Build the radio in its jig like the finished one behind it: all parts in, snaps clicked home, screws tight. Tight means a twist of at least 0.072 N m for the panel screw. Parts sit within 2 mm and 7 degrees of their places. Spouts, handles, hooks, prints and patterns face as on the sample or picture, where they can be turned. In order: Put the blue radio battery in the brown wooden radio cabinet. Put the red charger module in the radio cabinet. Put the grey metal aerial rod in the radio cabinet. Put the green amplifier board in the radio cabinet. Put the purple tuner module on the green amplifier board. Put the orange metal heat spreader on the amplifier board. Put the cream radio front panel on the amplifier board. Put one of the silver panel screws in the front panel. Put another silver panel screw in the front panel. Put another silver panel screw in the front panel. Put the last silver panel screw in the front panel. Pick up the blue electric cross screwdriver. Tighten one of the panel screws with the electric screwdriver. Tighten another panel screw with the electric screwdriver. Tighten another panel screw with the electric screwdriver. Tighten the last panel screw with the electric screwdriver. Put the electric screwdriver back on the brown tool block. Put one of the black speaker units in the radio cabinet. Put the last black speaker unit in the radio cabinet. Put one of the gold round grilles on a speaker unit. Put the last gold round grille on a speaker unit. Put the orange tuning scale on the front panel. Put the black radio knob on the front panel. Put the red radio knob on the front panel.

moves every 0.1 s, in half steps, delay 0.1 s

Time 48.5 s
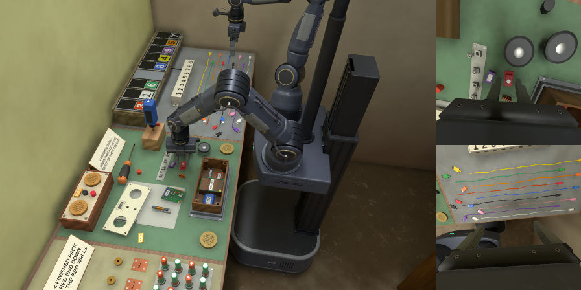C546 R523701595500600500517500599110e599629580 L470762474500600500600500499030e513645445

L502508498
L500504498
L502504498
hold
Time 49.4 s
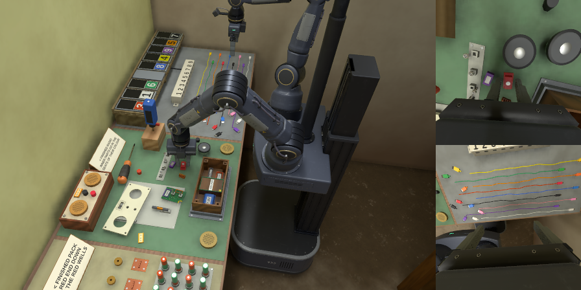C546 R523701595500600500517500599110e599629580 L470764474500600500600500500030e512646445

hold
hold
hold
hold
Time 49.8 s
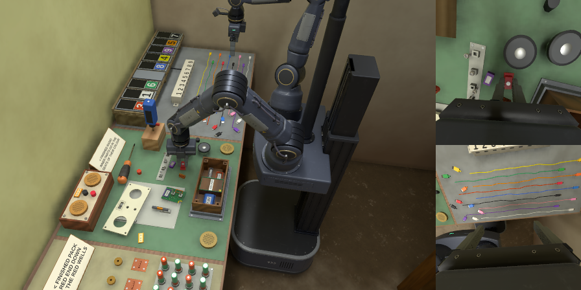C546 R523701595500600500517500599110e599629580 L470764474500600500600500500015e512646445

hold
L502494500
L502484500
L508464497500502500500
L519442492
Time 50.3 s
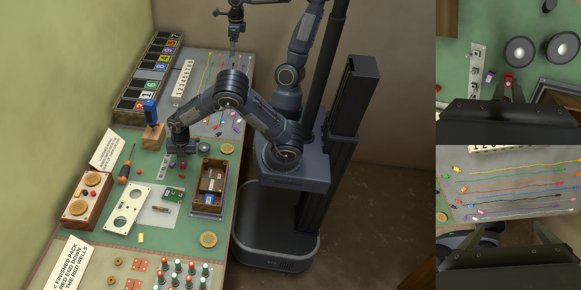C546 R523701595500600500517500599110e599629580 L470760474500600500600500500015e515644444

L538430483500504500500
L559430475500508500500
L577442467500510500500
L588456462500510500500
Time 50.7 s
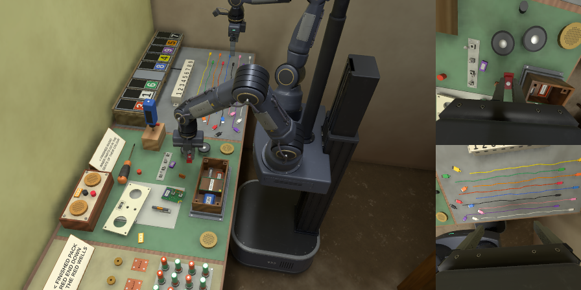C546 R523701595500600500517500599110e599629580 L479747470500600500600500496015e526638440

L590470460500510500500
L592482461500510498500
L582494466500510498500
L563504474500508498500
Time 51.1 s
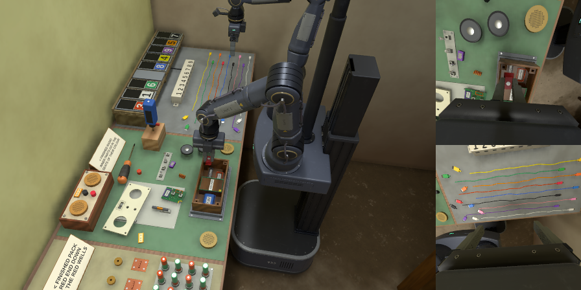C546 R523701595500600500517500599110e599629580 L500742461500600500599500487015e551631432

L542510482500506500500
L523512490
L513510495
L504508496
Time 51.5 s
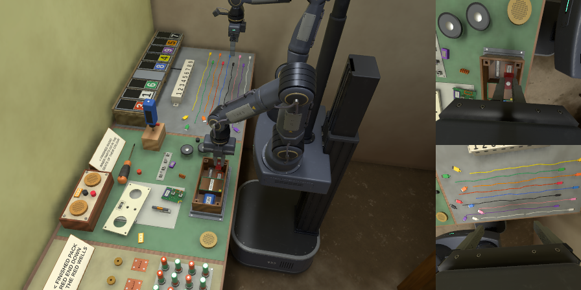C546 R523701595500600500517500599110e599629580 L506744459500600500599500485015e555630431

hold
hold
L502500500
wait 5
L502502500
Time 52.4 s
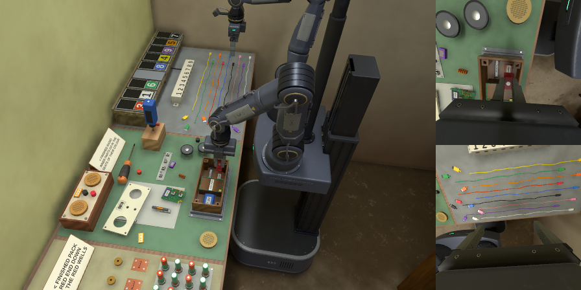C546 R523701595500600500517500599110e599629580 L506745458500600500599500485015e554630431

L502510500
L502528500
L500546500
L500552500
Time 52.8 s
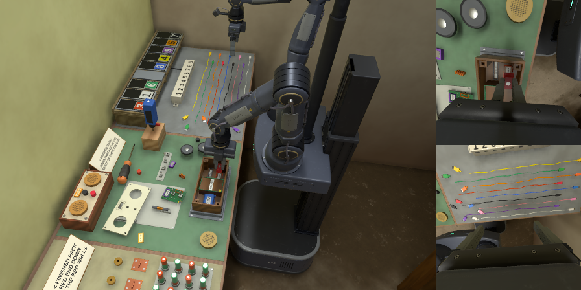C546 R523701595500600500517500599110e599629580 L506751458500600500599500485015e548631432

L502548500
L502536500
L502526500
L502514498
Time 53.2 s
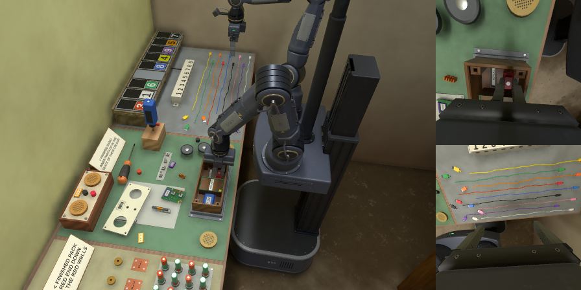C546 R523701595500600500517500599110e599629580 L506759459500600500599500485015e538634434

L502510498
L502506500
L502504500
hold
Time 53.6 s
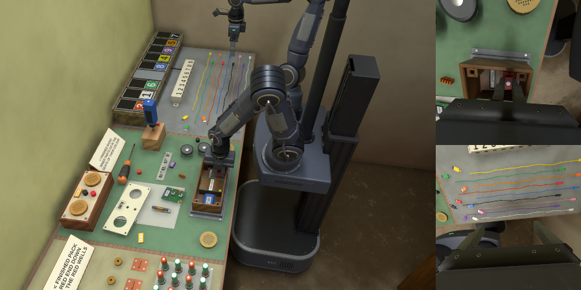C546 R523701595500600500517500599110e599629580 L506761459500600500599500485015e537634434

hold
L502500500500500500510
L502500500500500500507
hold
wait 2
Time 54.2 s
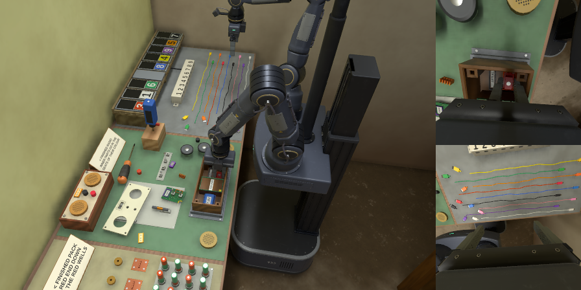C546 R523701595500600500517500599110e599629580 L506761459500600500599500485022e536634434

hold
L500494498
L502476500
L502456500
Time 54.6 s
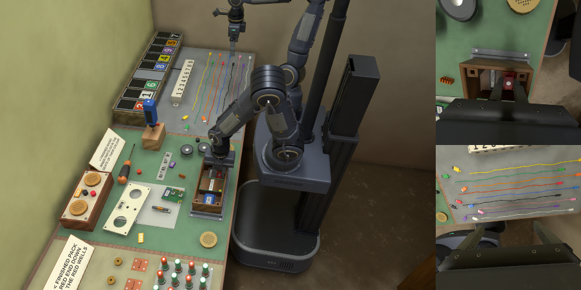C546 R523701595500600500517500599110e599629580 L507759459500600500599500485022e539634434

L500436498
L498428498500498500500
L491440493500490500500
L479460484500480500500
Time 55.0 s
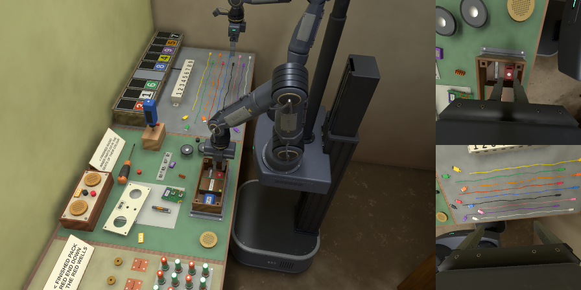C546 R523701595500600500517500599110e599629580 L506747458500600500599500486022e550631432

L466476475500470498500
L457486468500464498500
L453492465500462500500
L453496465500462502500
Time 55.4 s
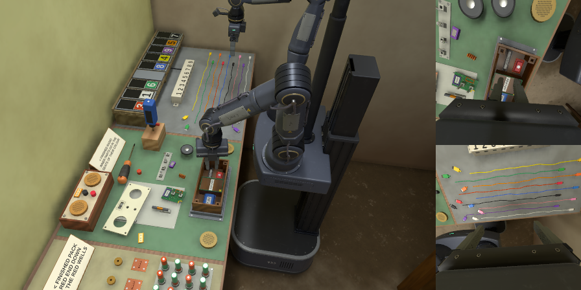C546 R523701595500600500517500599110e599629580 L498742453501600500600499509022e552631431

L453498465500460502500
L453500465500460500500
L453502465500462500500
L455504466500462500500
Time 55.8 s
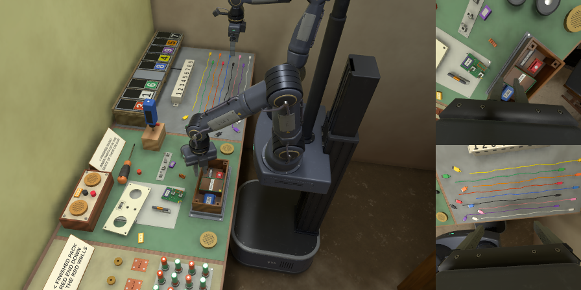C546 R523701595500600500517500599110e599629580 L488742445500600500593500538022e546632431

L453504465498462500500
L453504467498460500500
L455504468500460502500
L455506466500462502500
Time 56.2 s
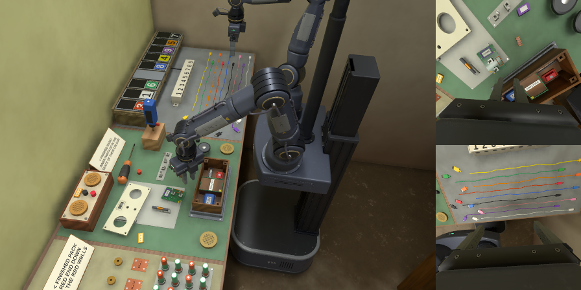C546 R523701595500600500517500599110e599629580 L476744437500600500575500566022e536635431

L455508466500462500500
L453508467500460500500
L453510465500460502500
L453510465500462502500
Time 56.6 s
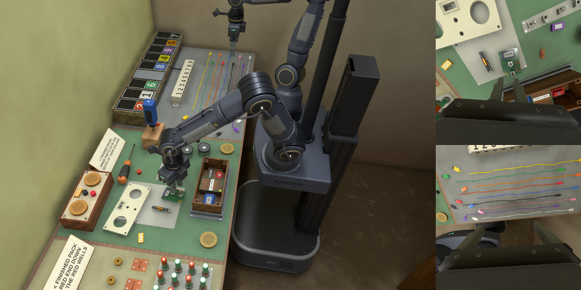C546 R523701595500600500517500599110e599629580 L467745431501600500556500583022e530638432

L455512466500462502500
L457514468500464500500
L464514475500470500500
L472514479500476500500
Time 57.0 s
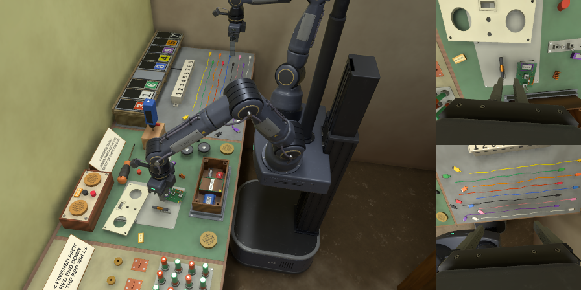C546 R523701595500600500517500599110e599629580 L457748424500600500531499595022e521643432

L481512486500484502500
L491510493500490502500
L496506498
L498504498
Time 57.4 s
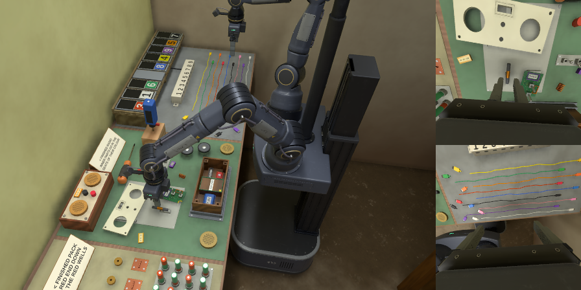C546 R523701595500600500517500599110e599629580 L453751421500600500520500598022e516647431

hold
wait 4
L502502500
L502510500
L502528500
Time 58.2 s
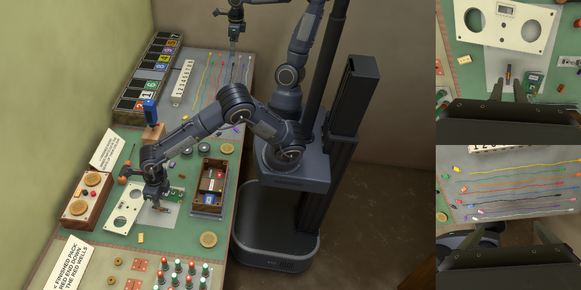C546 R523701595500600500517500599110e599629580 L453752421500600500521500598022e515648431

L502540500
L502536500
L502524500
L502514502
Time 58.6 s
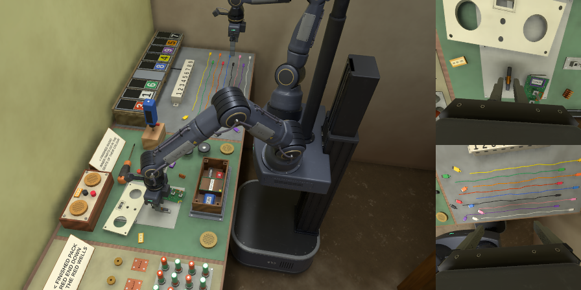C546 R523701595500600500517500599110e599629580 L453759421500600500521500598022e512650431

L502508502
L502504500
L502502500
hold
